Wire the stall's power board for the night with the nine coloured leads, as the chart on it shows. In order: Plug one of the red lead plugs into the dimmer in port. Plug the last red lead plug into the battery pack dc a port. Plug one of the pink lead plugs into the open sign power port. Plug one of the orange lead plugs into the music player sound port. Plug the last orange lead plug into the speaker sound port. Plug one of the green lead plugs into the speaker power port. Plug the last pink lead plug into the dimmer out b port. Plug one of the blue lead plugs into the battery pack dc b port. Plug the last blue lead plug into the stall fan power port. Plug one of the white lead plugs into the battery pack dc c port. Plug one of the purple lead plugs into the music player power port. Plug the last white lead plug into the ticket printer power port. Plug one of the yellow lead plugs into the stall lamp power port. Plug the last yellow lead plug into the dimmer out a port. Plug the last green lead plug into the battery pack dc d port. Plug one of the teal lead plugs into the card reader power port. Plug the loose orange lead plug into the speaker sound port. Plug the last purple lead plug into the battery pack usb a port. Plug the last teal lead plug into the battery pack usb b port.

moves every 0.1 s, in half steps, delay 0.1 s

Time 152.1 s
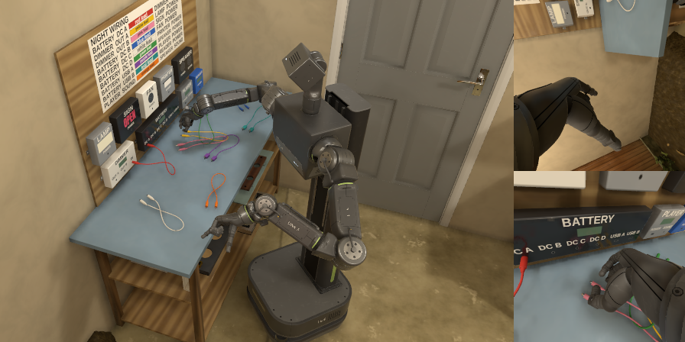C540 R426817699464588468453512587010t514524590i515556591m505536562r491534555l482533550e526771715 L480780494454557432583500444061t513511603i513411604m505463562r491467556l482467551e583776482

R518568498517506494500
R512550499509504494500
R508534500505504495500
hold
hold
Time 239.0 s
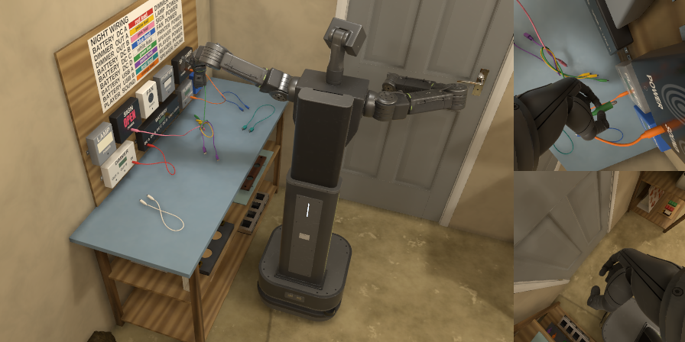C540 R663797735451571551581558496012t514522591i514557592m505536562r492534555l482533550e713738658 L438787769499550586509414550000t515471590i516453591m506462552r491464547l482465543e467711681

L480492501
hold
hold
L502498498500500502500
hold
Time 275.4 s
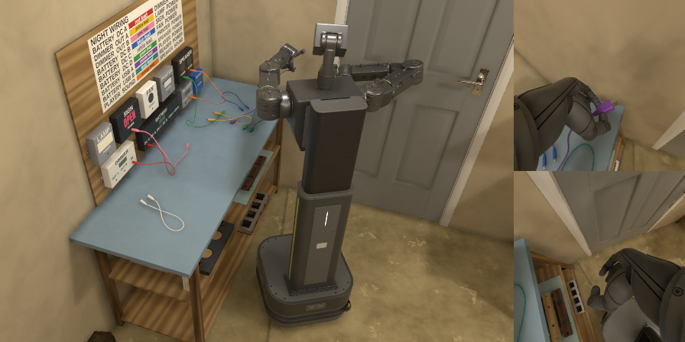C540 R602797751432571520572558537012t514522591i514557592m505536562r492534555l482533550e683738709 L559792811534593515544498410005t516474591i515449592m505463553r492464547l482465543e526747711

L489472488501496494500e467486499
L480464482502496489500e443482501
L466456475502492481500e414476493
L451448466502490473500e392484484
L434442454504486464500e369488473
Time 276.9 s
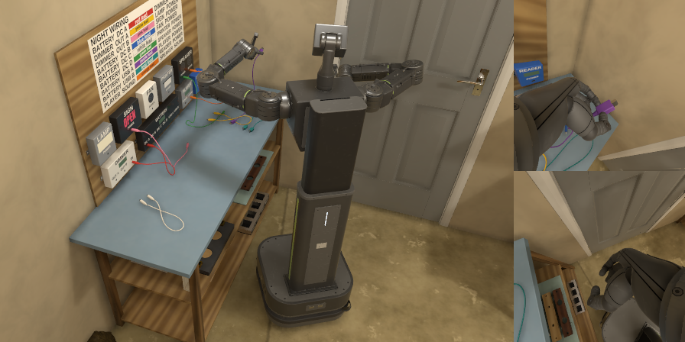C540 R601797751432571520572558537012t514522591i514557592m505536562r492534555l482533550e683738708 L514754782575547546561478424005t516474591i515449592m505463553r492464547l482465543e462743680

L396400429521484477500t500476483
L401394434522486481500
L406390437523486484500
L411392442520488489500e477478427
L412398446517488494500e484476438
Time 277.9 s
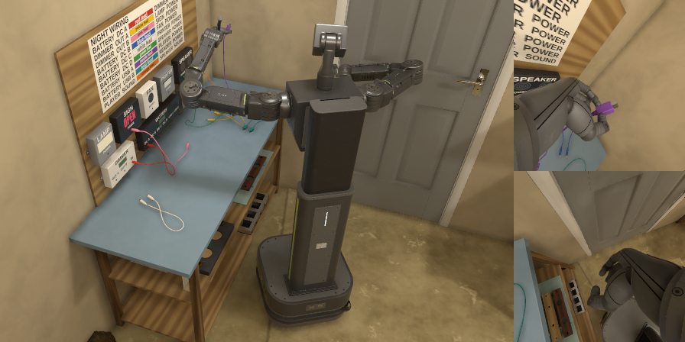C540 R601797751432571520572558537012t514522591i514557592m505536562r492534555l482533550e683738709 L477717761572522566570484430005t514474591i515449592m505463553r492464547l482465543e448737649

hold
hold
hold
hold
L502498498
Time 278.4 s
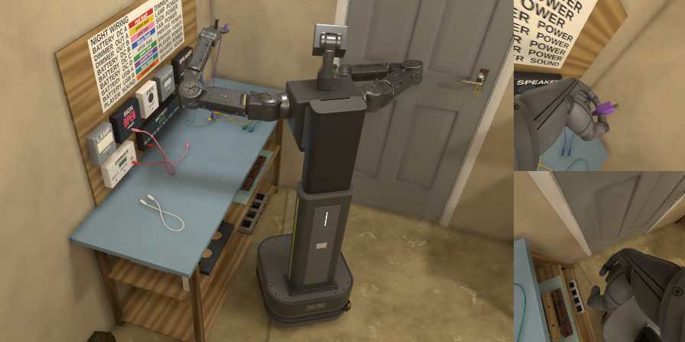C540 R601797751432571520572558537012t514522591i514557592m505536562r492534555l482533550e683738709 L475716760571523566570484430005t514474591i515449592m505463553r492464547l482465543e448736648

hold
hold
hold
hold
hold
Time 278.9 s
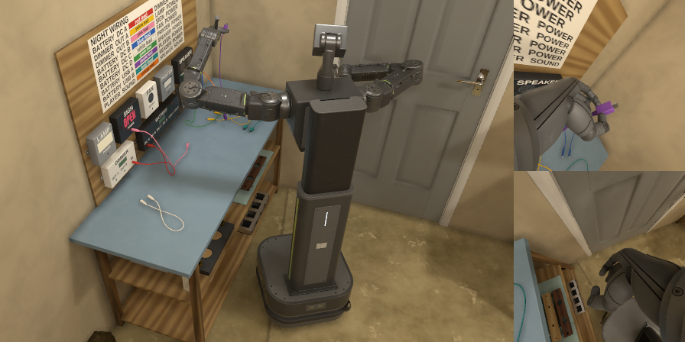C540 R601797751432571520572558537012t514522591i514557592m505536562r492534555l482533550e683738709 L475716760571523566570484430005t514474591i515449592m505463553r492464547l482465543e448736648

hold
hold
hold
hold
hold
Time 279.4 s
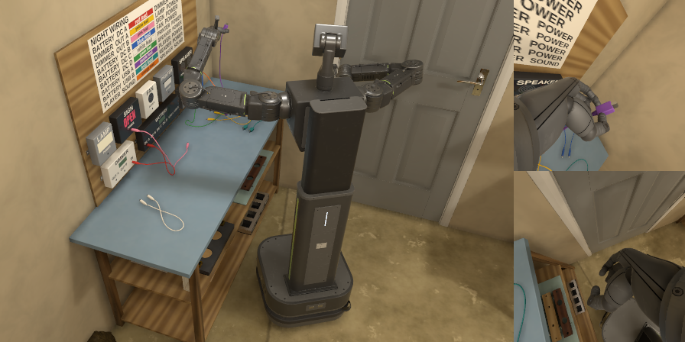C540 R601797751432571520572558537012t514522591i514557592m505536562r492534555l482533550e683738709 L475716760571523566570484430005t514474591i515449592m505463553r492464547l482465543e448736648

hold
hold
hold
hold
B500500501
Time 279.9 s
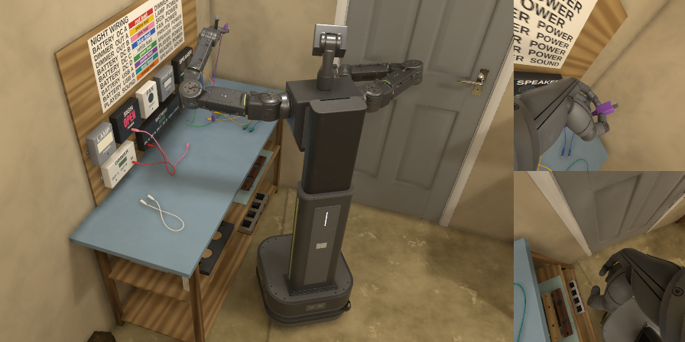C540 R601797751432571520572558537012t514522591i514557592m505536562r492534555l482533550e683738709 L475716760571523566570484430005t514474591i515449592m505463553r492464547l482465543e448736648

B499499507
B496496519
B493492533
B490489547
B488487558
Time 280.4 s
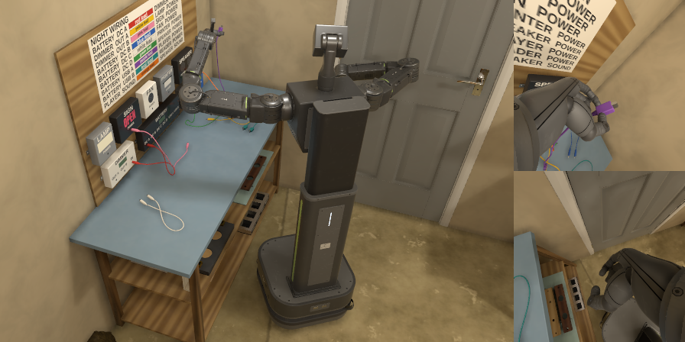C540 R595797751431571515569558542012t514522591i514557592m505536562r492534555l482533550e680738713 L468717751566523571575484436005t514474591i515449592m505463553r492464547l482465543e449736639

Lt504477484 B486486565
B485484570
B485483573
B486484571
B487485566
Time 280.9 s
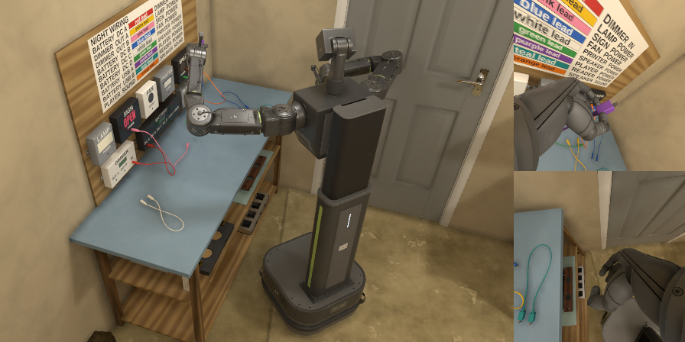C540 R573797745430571497556558559012t514522591i514557592m505536562r492534555l482533550e666738730 L451716713546523586589484457005t516474591i515449592m505463553r492464547l482465543e460736602

B488487559
B490489549
B493492536
B496495521
hold
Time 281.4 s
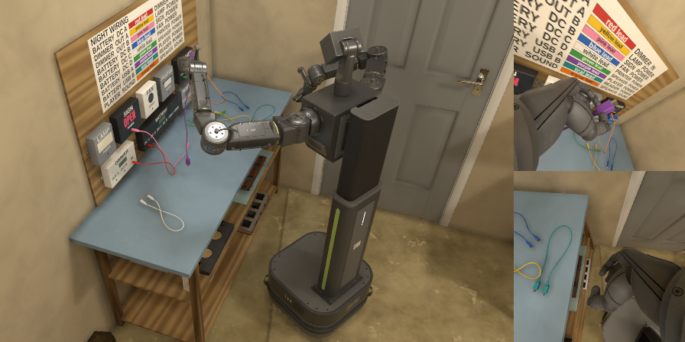C540 R559797739431571484545558568012t514522591i514557592m505536562r492534555l482533550e651738742 L445716685529523593595484474005t516474591i515449592m505463553r492464547l482465543e475736575

hold
hold
hold
hold
hold
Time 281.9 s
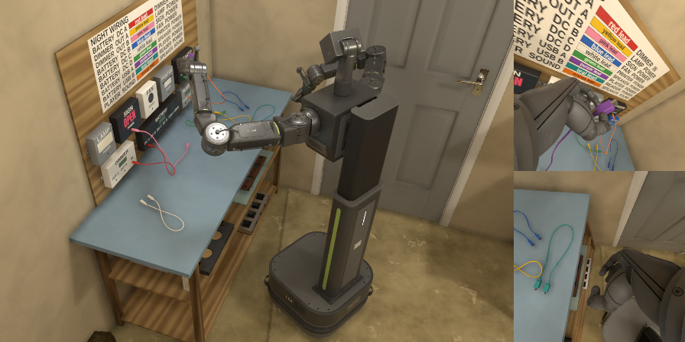C540 R559797739432571484544558568012t514522591i514557592m505536562r492534555l482533550e650738742 L444716684529523593595484474005t516474591i515449592m505463553r492464547l482465543e477736573

hold
hold
hold
hold
hold
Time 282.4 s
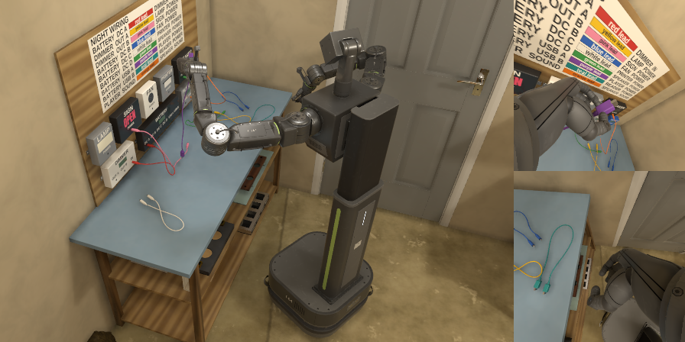C540 R559797739432571484544558568012t514522591i514557592m505536562r492534555l482533550e650738742 L444716684529523593595484474005t516474591i515449592m505463553r492464547l482465543e477736573

L498500492500502500500
L494502485498504498500
L498512474495506497500
L508522461492506494500
L525540449487508487500
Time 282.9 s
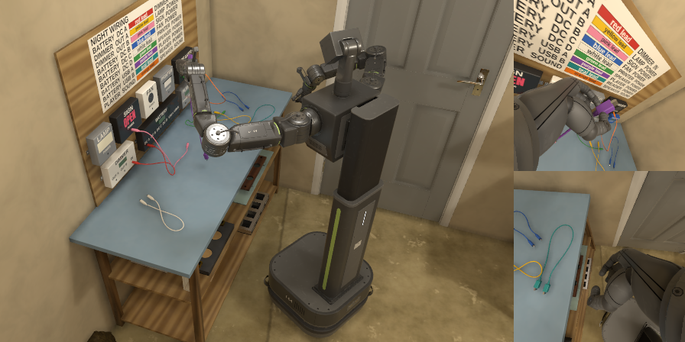C540 R559797739431571484544558568012t514522591i514557592m505536562r492534555l482533550e650738742 L444718682531524592594483472005t516474591i515449592m505463553r492464547l482465543e477737572

L544552441481508482500
L571566441474508477500
L594576444470508476500
L610582452466508475500
L618586461464506477500
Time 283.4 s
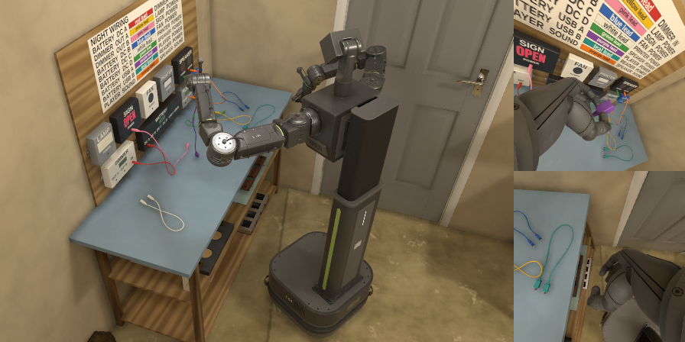C540 R559797739431571484544558568012t514522591i514557592m505536562r492534555l482533550e650738742 L456731670540533586589465472005t516474591i515449592m505463553r492464547l482465543e482738560

L620590477463506482500
L617596492464504486500
L611604510465504490500
L602610524466504495500
L591614541467502499500
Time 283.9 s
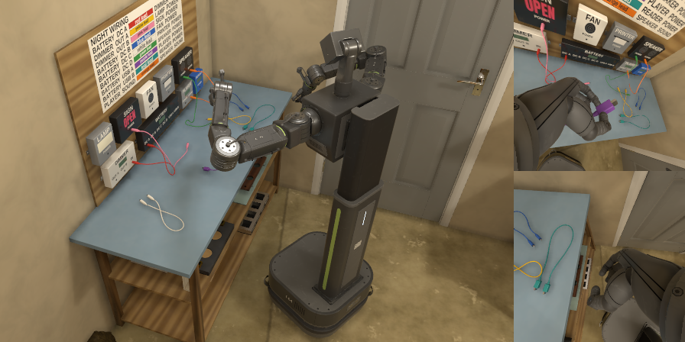C540 R559797739431571484544558568012t514522591i514557592m505536562r492534555l482533550e650738742 L480752666546548574584449481005t516474591i515449592m505463553r492464547l482465543e486738555

L582614555470500503500e445518593
L569616568471498507500
L557614579472498513500
L540616587473496516500
L527614592473494518500e469532661
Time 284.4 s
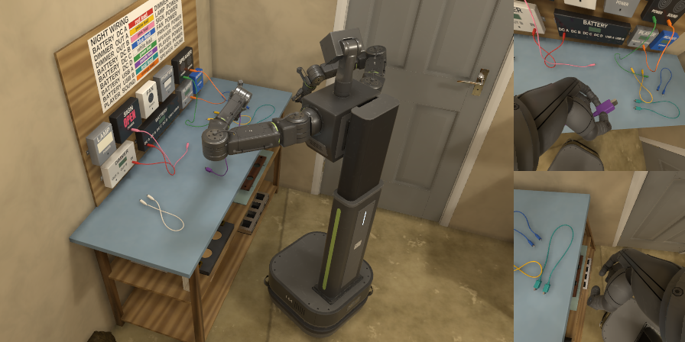C540 R559797739432571484544558568012t514522591i514557592m505536562r492534555l482533550e650738742 L495777679544565562586450492005t517474591i515449592m505463553r492464547l482465543e476743575

L512616596476492522500e481510660
L495614595477492526500e496496661
L476614594478490530500e509500654
L463614589478490532500e519498645
L452610585481490533500e532514638
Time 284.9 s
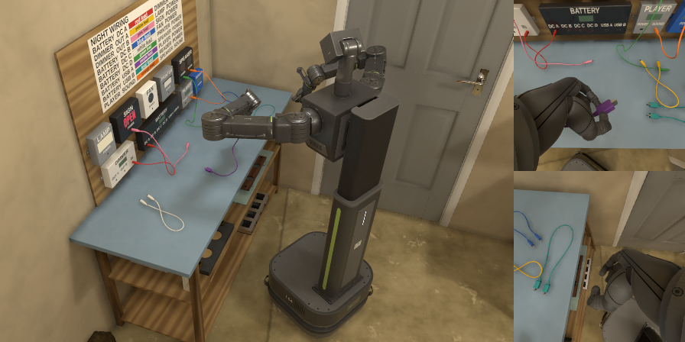C540 R559797739431571484544558568012t514522591i514557592m505536562r492534555l482533550e650738742 L495803699528581551593464505005t517474591i515449592m505463553r492464547l482465543e473746608

L445604580481490533500e538526623
L443594575484490530500e546540613
L446586568486490528500e549542596
L448572561489490525500
L453562554493492522500
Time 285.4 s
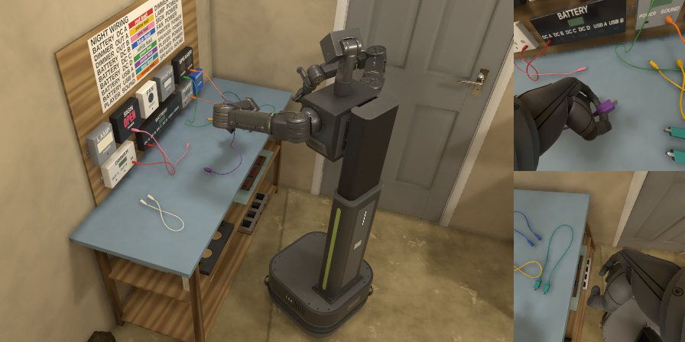C540 R559797739431571484544558568012t514522591i514557592m505536562r492534555l482533550e650738742 L484824716507591541598486514005t517474591i515449592m505463553r492464547l482465543e481752633

L461554544494492518500
L469548534497494513500
L479546523498496509500
L485542514
L491538504
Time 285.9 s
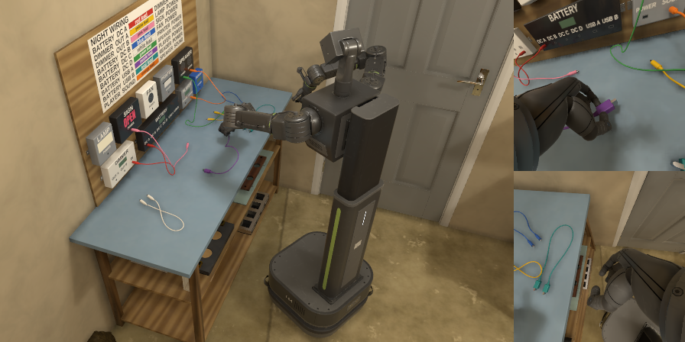C540 R559797739431571484544558568012t514522591i514557592m505536562r492534555l482533550e650738742 L477836725496593537598497519005t517474591i515449592m505463553r492464547l482465543e490760645

L496532499
L497524497
L499516496t500476483
L500508498
hold
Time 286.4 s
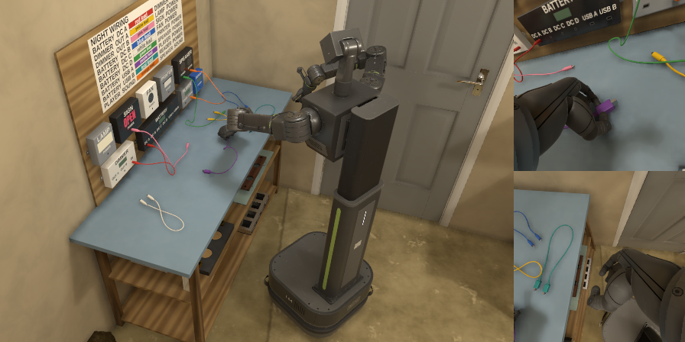C540 R559797739431571484544558568012t514522591i514557592m505536562r492534555l482533550e650738742 L476842725495593537598498519005t517474591i515449592m505463553r492464547l482465543e494765647

hold
hold
hold
hold
L500498500
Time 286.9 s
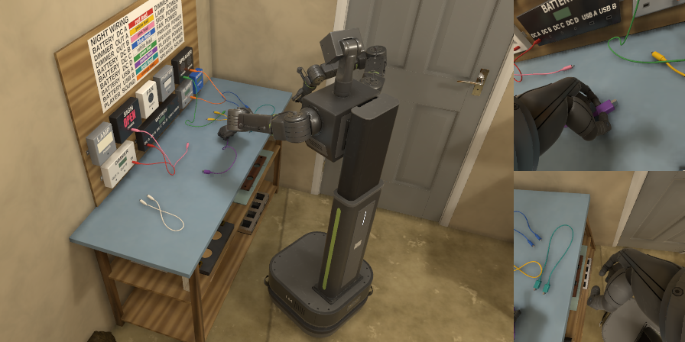C540 R559797739431571484544558568012t514522591i514557592m505536562r492534555l482533550e650738742 L476842725495593537598498519005t516474591i515449592m505463553r492464547l482465543e494765647

hold
hold
hold
hold
hold
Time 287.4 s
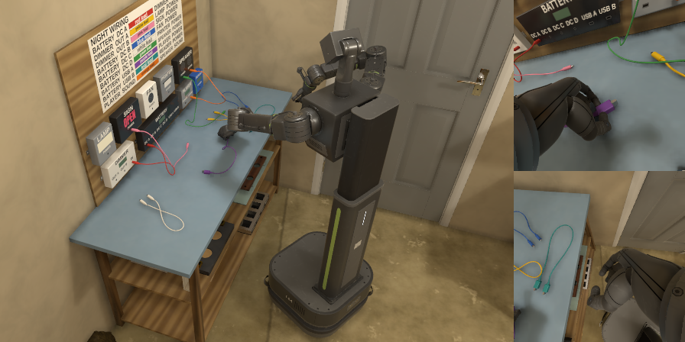C540 R559797739431571484544558568012t514522591i514557592m505536562r492534555l482533550e650738742 L476842726495593537598498519005t516474591i515449592m505463553r492464547l482465543e494766647

hold
Lt500479487i504521485
Lt499490495i502510495
Lt500501500i499500500
Li499499500
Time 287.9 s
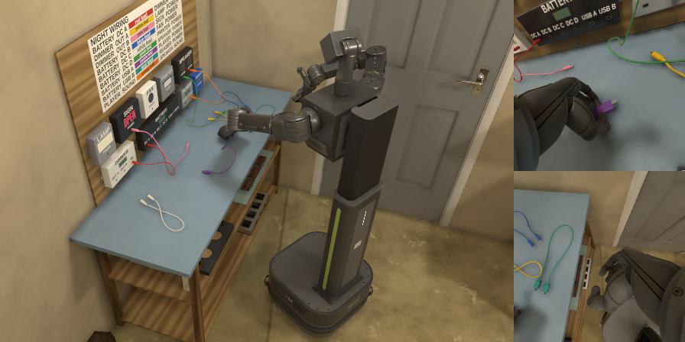C540 R559797739431571484544558568012t514522591i514557592m505536562r492534555l482533550e650738742 L476842726495593537598498519005t515474591i516449592m505463553r492464547l482465543e494766647

Lt501502500i499498500
Lt501502500i500498500
Lt500505499i500495499
Lt498509501i499491499m500501504r500502502l500501503
Lt498506500m500500505r500501505
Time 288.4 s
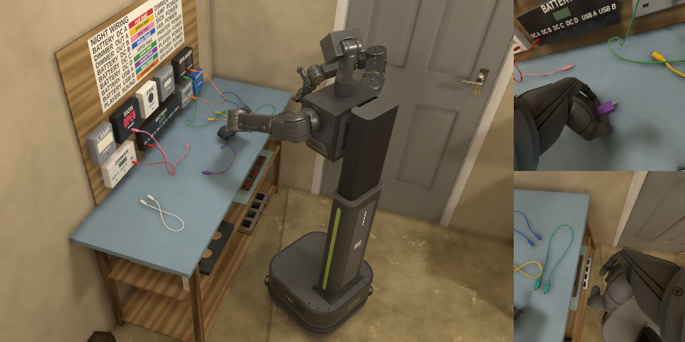C540 R559797739431571484544558568012t514522591i514557592m505536562r492534555l482533550e650738742 L476842726495593537598498519012t516479591i515445592m505463553r492464547l482465543e494766647

Lm500500505r500501504
Lt499500499m500500505l501502503
Lm500500504r500499503l501501503
Lm500500504
Lr500500503
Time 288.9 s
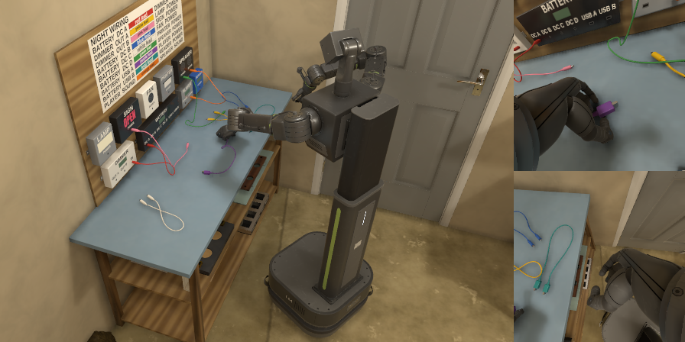C540 R559797739431571484544558568012t514522591i514557592m505536562r492534555l482533550e650738742 L476842726495593537598498519020t514483591i514438592m505463561r492465552l482468548e494766647

Ll500500501
L500496498l500500501
L499492496r500501501
L499484496
L499474494500498502500
L499462494
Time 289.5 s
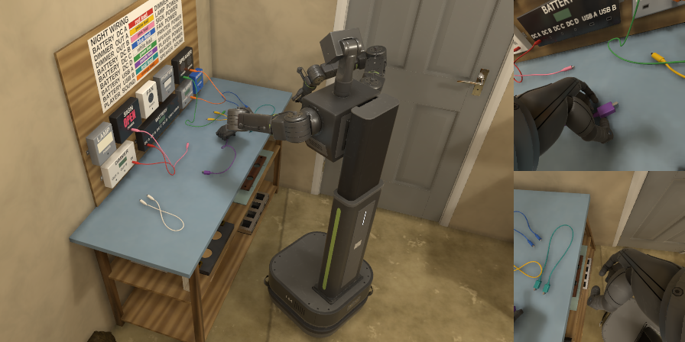C540 R559797739431571484544558568012t514522591i514557592m505536562r492534555l482533550e650738742 L476841726495593537598498519020t514483591i514438592m505463562r492466555l482467550e494765647

L501450494
L499440496
L499432496
L500440498
L500452498
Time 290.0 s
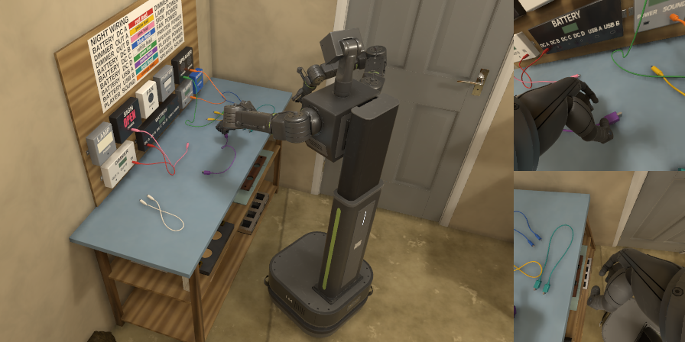C540 R559797739431571484544558568012t514522591i514557592m505536562r492534555l482533550e650738742 L476831725494593537598499520020t514483591i514438592m505463562r492467555l482467550e490760645

L502472498
hold
hold
hold
L494488493500502500500t500498500i500502500e495486497
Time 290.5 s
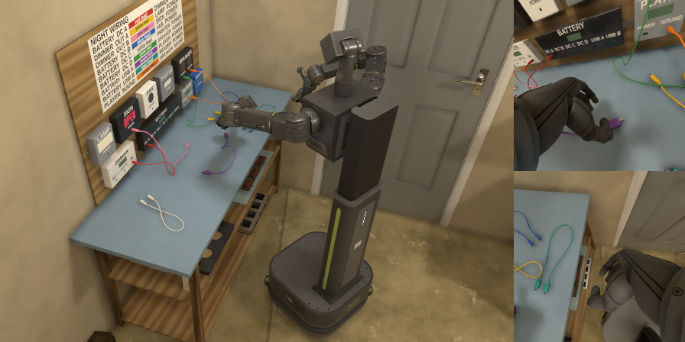C540 R559797739431571484544558568012t514522591i514557592m505536562r492534555l482533550e650738742 L476825725494593537598499520020t514483591i514438592m505463562r492467555l482467550e488756644

L485476487500504500500t500495500i501505500
L468456477500508500500
L453440464500512500500t500496500i500504500
L429428449500516498500
L412422436500520498500e450448407
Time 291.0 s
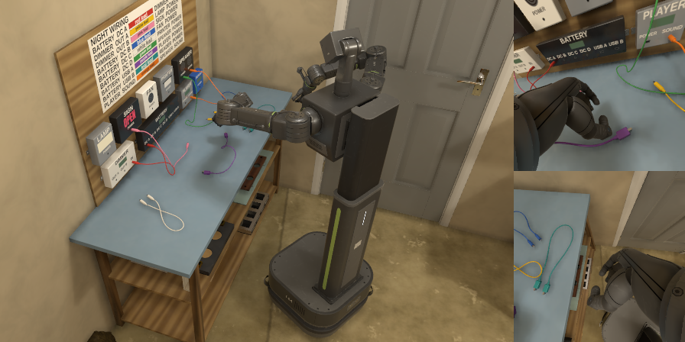C540 R559797739431571484544559568012t514522591i514557592m505536562r492534555l482533550e650738742 L470817721495593537599499515012t514478591i514443592m505463562r492467555l482467550e484752639

L397430425500522498500t500501499i501503499e453452400
L390448421500522500500t501493497i502510496m500500498r500499498l500500499e462466398
L388484423500520500500t500500499i500501500m500501500r499500500l500500501e473490410
L391514428500518500500t501494498i501505498m500500499r500500499l500500499e484502428
L402550440500514500500t500502502i499495502m500500501r500500501l500500501
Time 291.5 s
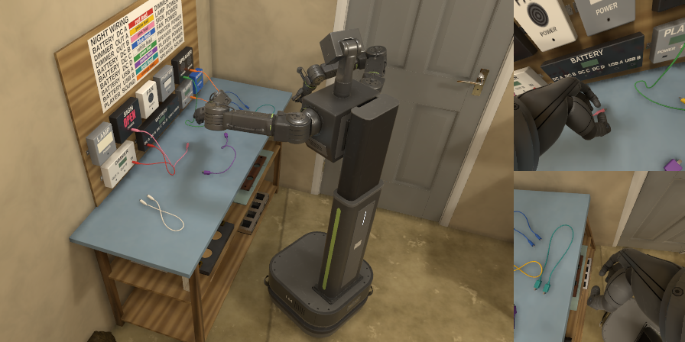C540 R559797739431571484544558568012t514522591i514557592m505536562r492534555l482533550e650738742 L448807707502593537600498499006t515475589i515449590m505464562r492466555l482467550e474743619

L416572454500510500500
L435588468r500500501
L450590479
L464580488500502502500
L475564491
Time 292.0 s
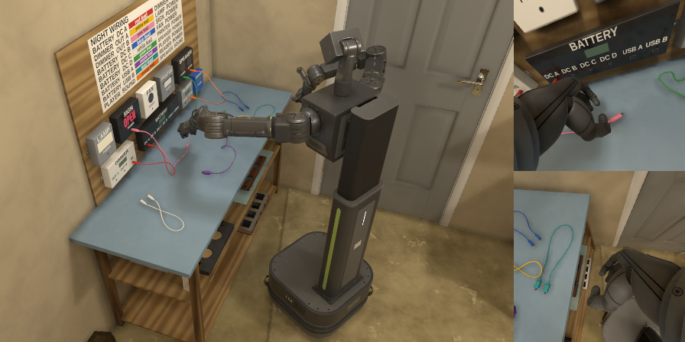C540 R559797739431571484544558568012t514522591i514557592m505536562r492534555l482533550e650738742 L432823699505593537600497493009t515476591i515445591m505463562r492466555l482467550e474750614

L485546495e510526524
L491532498
hold
hold
hold
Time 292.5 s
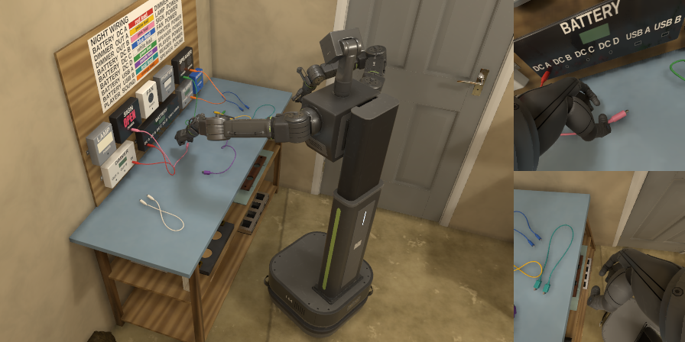C540 R559797739431571484544558568012t514522591i514557592m505536562r492534555l482533550e650738742 L428832698505593537600498493009t515476591i515445591m505463562r492466555l482467550e476756617

L502500498
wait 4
L504498499
hold
hold
L502498500
hold
hold
L502504502500498500500
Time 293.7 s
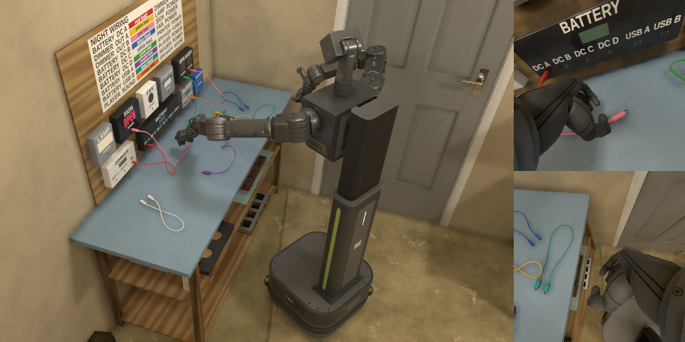C540 R559797739431571484544558568012t514522591i514557592m505536562r492534555l482533550e650738742 L429832698504593537600498493009t515476591i515445591m505463562r492466555l482467550e476756618

L503510505500496500500
L503520512500494500500
L504530516502494500500
L504536518502492500500
L506540515
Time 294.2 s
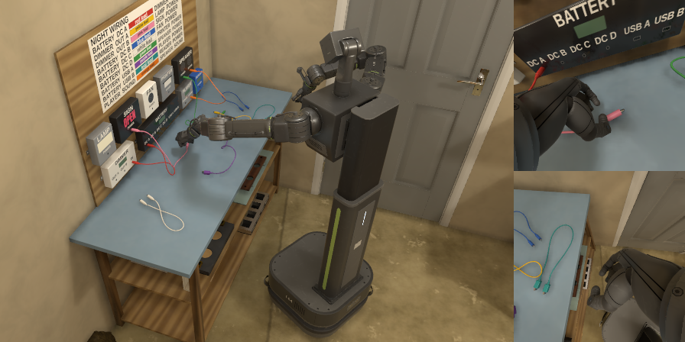C540 R559797739431571484544558568012t514522591i514557592m505536562r492534555l482533550e650738742 L429836701504593537600498496009t515476591i515445591m505463562r492466555l482467550e477758621

L505536511500494502500
L503530505
L502518502
L502512500
hold
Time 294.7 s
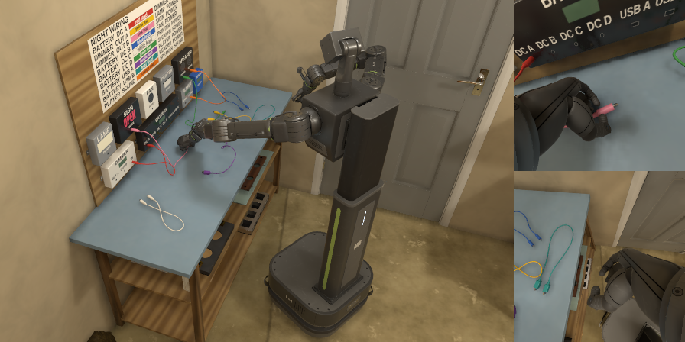C540 R559797739431571484544558568012t514522591i514557592m505536562r492534555l482533550e650738742 L429843703502593537600498499009t515476591i515445591m505463562r492466555l482467550e481764626

hold
hold
Lt500497500i500503500
Lt500495500i500505500
hold
Li501505500
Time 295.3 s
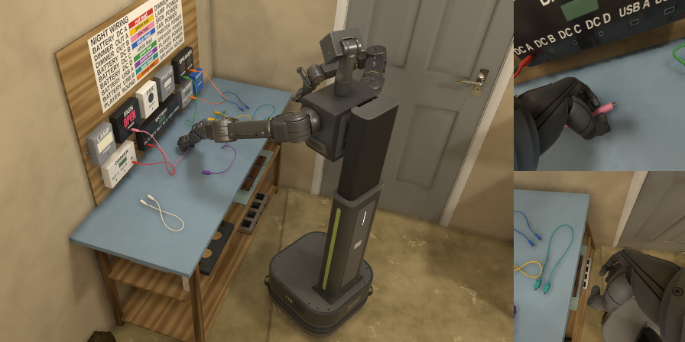C540 R559797739431571484544558568012t514522591i514557592m505536562r492534555l482533550e650738742 L429843703502593538600498499005t515473591i515448592m505463562r492466555l482467550e481765627

Li501505500
Lt500503500i500501500
Lt501494495i501508495m500500499r500500499l501500499
Lt502483489i503515489m500500497r500500497l501500498
Lt503477484i505519484
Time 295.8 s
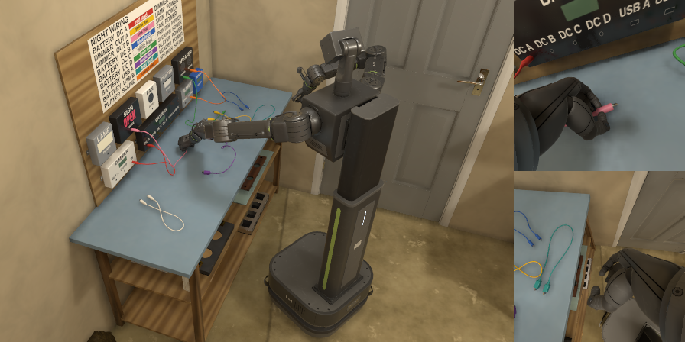C540 R559797739431571484544558568012t514522591i514557592m505536562r492534555l482533550e650738742 L429843703502593538600498499002t515472590i515452591m506463562r492466555l482467550e481765627

L502498498t503479486i505519485m500500497l501500498
Lt502480489i504518488m500500497r500500498l501500498
Lt501485492i503515491r500500498
Lt500489495i502511494m500500497r500500498l500500498
Lr500500498l500500498
